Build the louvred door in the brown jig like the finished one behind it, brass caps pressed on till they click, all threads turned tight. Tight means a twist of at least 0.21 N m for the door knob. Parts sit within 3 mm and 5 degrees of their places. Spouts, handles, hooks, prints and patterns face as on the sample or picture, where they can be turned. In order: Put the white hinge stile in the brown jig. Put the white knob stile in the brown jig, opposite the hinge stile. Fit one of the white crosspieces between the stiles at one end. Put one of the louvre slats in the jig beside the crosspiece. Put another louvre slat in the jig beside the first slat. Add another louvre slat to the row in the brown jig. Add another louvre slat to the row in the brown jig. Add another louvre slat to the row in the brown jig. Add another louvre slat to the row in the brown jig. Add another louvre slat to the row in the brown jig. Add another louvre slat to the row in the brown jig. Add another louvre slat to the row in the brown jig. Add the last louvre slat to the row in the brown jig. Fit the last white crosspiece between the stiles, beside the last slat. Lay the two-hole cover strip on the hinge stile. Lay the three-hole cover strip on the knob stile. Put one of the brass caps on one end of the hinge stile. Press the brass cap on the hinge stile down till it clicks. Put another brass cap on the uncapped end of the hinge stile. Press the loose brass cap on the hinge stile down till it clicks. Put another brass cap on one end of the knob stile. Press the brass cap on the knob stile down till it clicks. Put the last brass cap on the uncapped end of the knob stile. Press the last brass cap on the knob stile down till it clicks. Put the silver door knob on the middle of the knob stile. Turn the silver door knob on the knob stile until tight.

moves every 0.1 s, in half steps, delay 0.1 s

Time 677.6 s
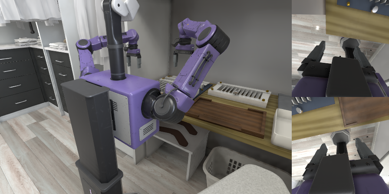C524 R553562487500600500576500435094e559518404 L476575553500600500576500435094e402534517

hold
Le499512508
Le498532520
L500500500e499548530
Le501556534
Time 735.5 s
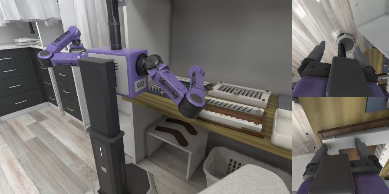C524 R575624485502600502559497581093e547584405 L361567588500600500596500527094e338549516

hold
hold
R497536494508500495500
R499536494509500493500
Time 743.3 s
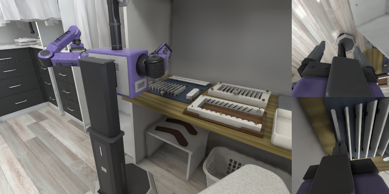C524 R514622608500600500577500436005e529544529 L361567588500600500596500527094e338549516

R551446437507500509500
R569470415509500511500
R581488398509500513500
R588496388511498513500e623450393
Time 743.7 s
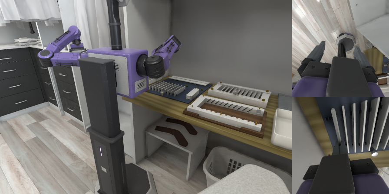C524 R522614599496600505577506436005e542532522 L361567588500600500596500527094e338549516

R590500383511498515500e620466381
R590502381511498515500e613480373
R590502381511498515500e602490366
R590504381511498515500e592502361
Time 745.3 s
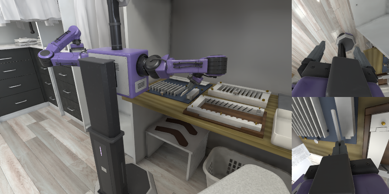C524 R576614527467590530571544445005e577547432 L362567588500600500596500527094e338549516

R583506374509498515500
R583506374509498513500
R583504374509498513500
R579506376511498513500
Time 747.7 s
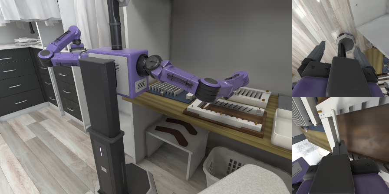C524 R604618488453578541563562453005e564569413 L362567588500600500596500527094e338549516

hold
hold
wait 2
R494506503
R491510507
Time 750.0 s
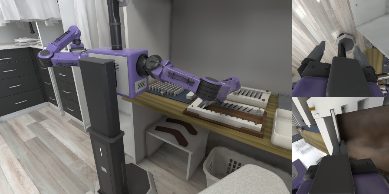C524 R597628493451579538563561453005e565568414 L362567588500600500596500527094e338549516

R513478491
R523460486
R523444490498500496500
R514436503495500494500
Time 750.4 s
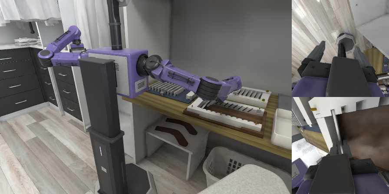C524 R598625492451578538563562453019e566568414 L362567588500600500596500527094e338549516

R489444533493500493500
R464458566491500489500
R440476592489502487500
R427488607489502485500
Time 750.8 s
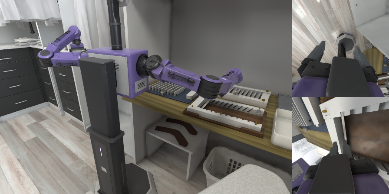C524 R598616496454581535565558451019e567565415 L362566588500600500596500527094e338549516

R418494612489502485500
R414498614489502485500
R412500614489502487500
R412502616491502487500
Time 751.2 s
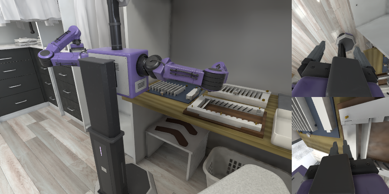C524 R587615512461587530569549446019e572558421 L362567588500600500596500527094e338549516

R412502616491502487500
R412500616491500485500
R414500616489500485500
R414500616489502485500
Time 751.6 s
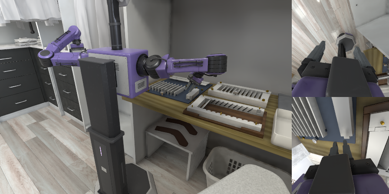C524 R574615530468591524572540443019e579544436 L362567588500600500596500527094e338549516

R414502616491502485500
R412500618491502485500
R410502617491502485500
R410500619491502485500e456456663
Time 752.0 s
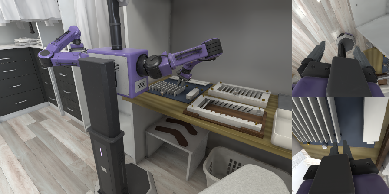C524 R561615548476595518574530440019e580530461 L362567588500600500596500527094e338549516

R412500618491502485500e444470658
R412498618491502485500e433482653
R412498618489502485500
R412498618489502485500
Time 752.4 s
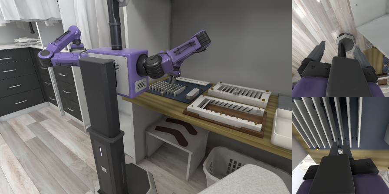C524 R547615566484598513576520438019e572524485 L362567588500600500596500527094e338549516

R412498618491500485500
R412498616491500487500e399522624
R416500612491500487500e396536614
R421502606491502487500e395548602
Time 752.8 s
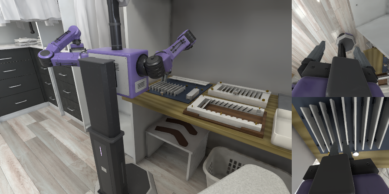C524 R534615584492599506577510437019e558524507 L361567588500600500596500527094e338549516

R430508593493502489500
R441514580495502490500
R459522556
R477530532498500496500
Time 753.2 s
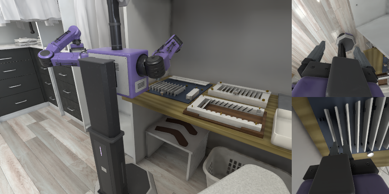C524 R523616599498600501577502436019e542532522 L361567588500600500596500527094e338549516

R491524515500500498500
hold
R500506502
hold
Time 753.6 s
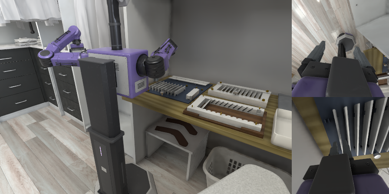C524 R520620603500600500577500436019e537537526 L361567588500600500596500527094e338549516

hold
hold
hold
R502516500
R500534500
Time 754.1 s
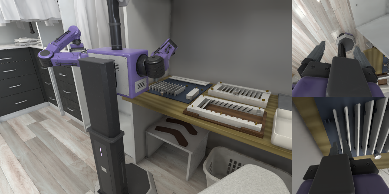C524 R520620603500600500577500436019e537537526 L361567588500600500596500527094e338549516

R500546500
R500546500
R500534500
R500520500
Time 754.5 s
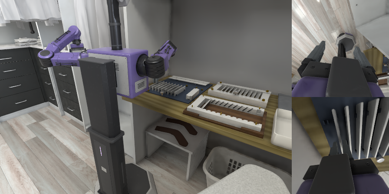C524 R520626603500600500577500436019e536540527 L361567588500600500596500527094e338549516

hold
hold
hold
hold
hold
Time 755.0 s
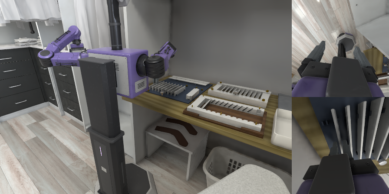C524 R520628603500600500577500436019e536542527 L361567588500600500596500527094e338549516

R500498500500500500481
hold
hold
R500500500
hold
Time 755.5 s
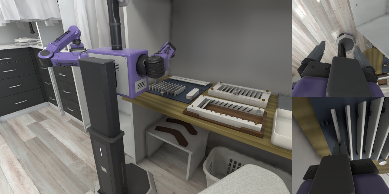C524 R520628603500600500577500436005e536542527 L362567588500600500596500527094e338549516

R500498500
R500484500
R502460500
R505436493e517462484
R514420481502500502500
R531424461504500504500
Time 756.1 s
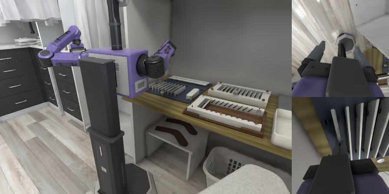C524 R520624603500600500577500436005e536539526 L362567588500600500596500527094e338549516

R551446439507498507500
R569470419509498511500e597440419
R582488402509498513500e610452402
R589496392511500513500e612464387
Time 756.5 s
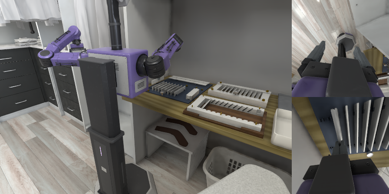C524 R526614596497600504577504436005e546528518 L361567588500600500596500527094e338549516

R590500387511500515500e607476378
R590502385511500515500e601488370
R590502383511498515500e592498363
R590504383511498515500e583510356
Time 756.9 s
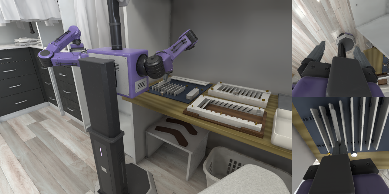C524 R540613580490599511576514437005e563523500 L362567588500600500596500527094e338549516

R590504383511498515500e571520353
R590504383511500513500e560532346
R588504384511500513500e550544341
R588502384511500513500
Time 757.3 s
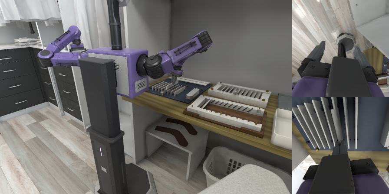C524 R554614562482597517575524439005e575525477 L362567588500600500596500527094e338549516

R590504381511498513500
R590504381511498513500
R588504380511498515500
R586504380511498515500
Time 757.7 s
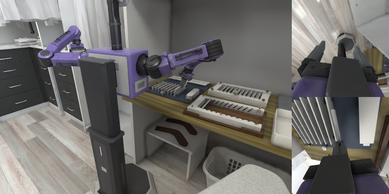C524 R568614544476594524574534441005e580534452 L362567588500600500596500527094e338549516

R584504380511498515500
R584504380509498513500
R584506380509498513500
R583506378509500513500
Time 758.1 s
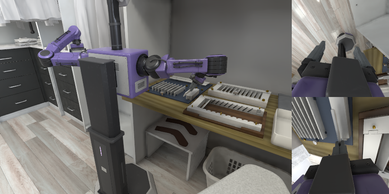C524 R581614526468590530571543445005e577548430 L362567588500600500596500527094e338549516

R585506378511500515500e450588430
R585504376511500515500e455568448
R585504374511498515500e462548461
R581504378509498513500
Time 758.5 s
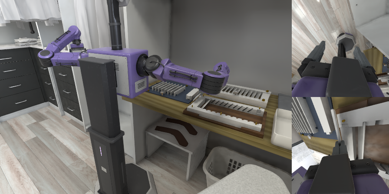C524 R594614507462585536567552448005e569564418 L362567588500600500596500527094e338549516

R576506385509498513500
R564510404507498509500
R548518429505500508500
R528520457502500504500
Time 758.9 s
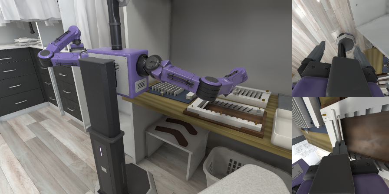C524 R606615490456580540564560452005e565568414 L362567588500600500596500527094e338549516

R514516479
hold
hold
hold
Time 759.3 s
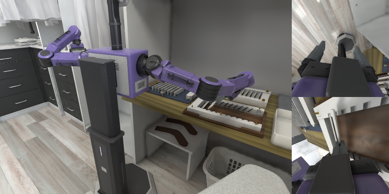C524 R609617485454579541563562452005e565568414 L362567588500600500596500527094e338549516

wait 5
R496506500
R492512503
R488516501
R488514499
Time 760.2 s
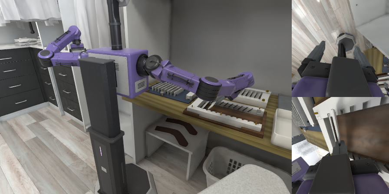C524 R609618485454579541563561452005e565568414 L362567588500600500596500527094e338549516

R488512501498498502500
R490514503496496502500
R487522511496494502500
R484530518496494504500
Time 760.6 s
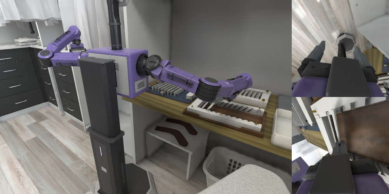C524 R607620485453579540563562452005e565568414 L361567588500600500596500527094e338549516

R480536520496496502500
R480536520e505502506
R483530514e500508502
R487522509e498508500
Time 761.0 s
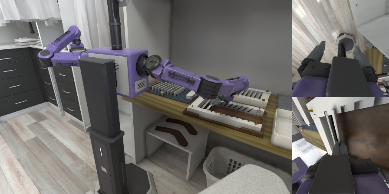C524 R604625488451579537563562453005e567567415 L362567588500600500596500527094e338549516

R492512505e500502500
Re500502500
hold
hold
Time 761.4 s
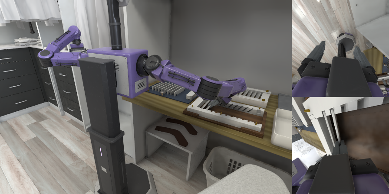C524 R602628489451579537563562452005e566568415 L361567588500600500596500527094e338549516

hold
R500500500500500500514
R504494498
R513476491
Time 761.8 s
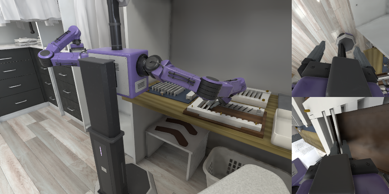C524 R602628489451579537563562452019e566568415 L362567588500600500596500527094e338549516

R525456484
R523438492498500498500
R511434509495500494500
R484444544491500491500
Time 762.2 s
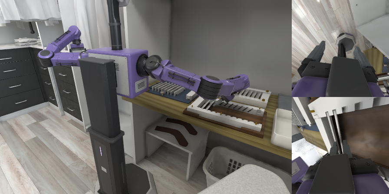C524 R606621487452579537563561452019e567567415 L362567588500600500596500527094e338549516

R455460576489500489500
R431476601489500487500
R418490614489502485500
R410496621489502485500
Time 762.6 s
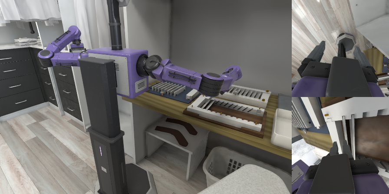C524 R599615498457584532567554449019e568564417 L362567588500600500596500527094e338549516

R409500623488502483500
R409500623488502483500
R409502623488502483500
R407500625489502485500e542396615
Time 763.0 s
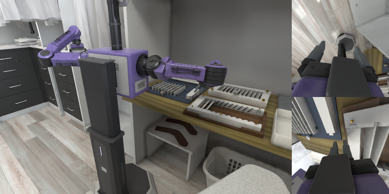C524 R585615517465590527571544445019e574555424 L362567588500600500596500527094e338549516

R407502625489502485500e534392631
R407502623489502485500
R407502623491502485500
R407500625491502485500
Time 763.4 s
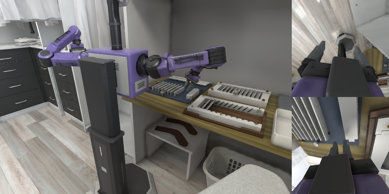C524 R571615536473594520573534441019e580539443 L362567588500600500596500527094e338549516

R407500625491502485500e479432669
R407500625489502485500e463446672
R407500625489502485500e449460671
R405500627489502485500e437472666
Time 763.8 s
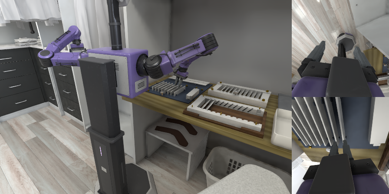C524 R558615555481597514575524439019e578527468 L362567588500600500596500527094e338549516

R407498627490500483500e424482659
R407498625490500483500e414494654
R407498625490500483500e403504645
R408500621491502485500e396516636
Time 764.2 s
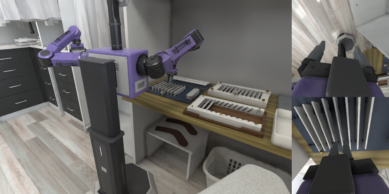C524 R544615575490599508577513437019e567523494 L362567588500600500596500527094e338549516

R412502616491502487500e393530622
R421506604491502487500e397540606
R434512588493502489500
R453522562495500492500
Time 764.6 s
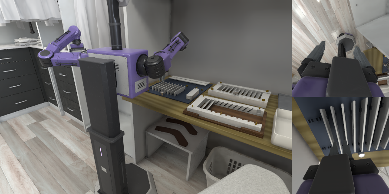C524 R531615592497600502577503436019e552527514 L361567588500600500596500527094e338549516

R471530537
R487526517500500498500
hold
hold
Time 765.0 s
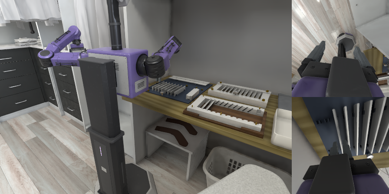C524 R526619598500600500577500436019e543533522 L361567588500600500596500527094e338549516

R500502502
hold
hold
hold
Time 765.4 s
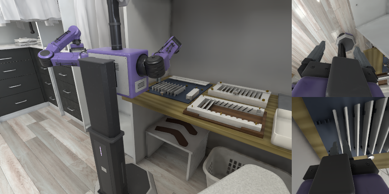C524 R526620598500600500577500436019e542533522 L361567588500600500596500527094e338549516

hold
R500518500
R500534500
R500548502
R502546502
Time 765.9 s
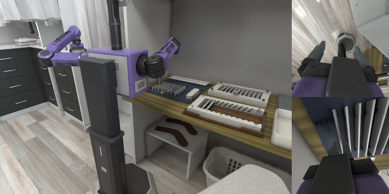C524 R526623598500600500577500436019e542535523 L361567588500600500596500527094e338549516

R502534500
hold
hold
hold
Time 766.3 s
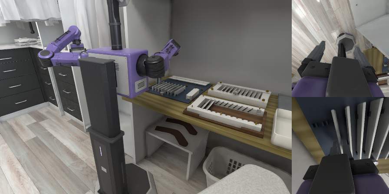C524 R526628599500600500577500436019e542538524 L362567588500600500596500527094e338549516

R500502500
hold
hold
hold
hold
